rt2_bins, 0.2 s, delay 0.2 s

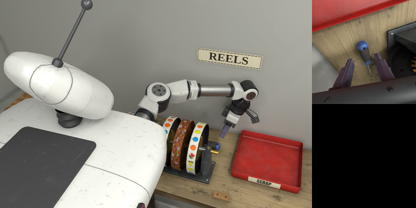R 759 -269 104, -13 32 -94, -99 6 15, 44. Base. Camera -238 -374 1009, 74 30 -60, 34 -94 -6

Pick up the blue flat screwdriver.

0 129 139 111 128 132 130 153 128 128 128
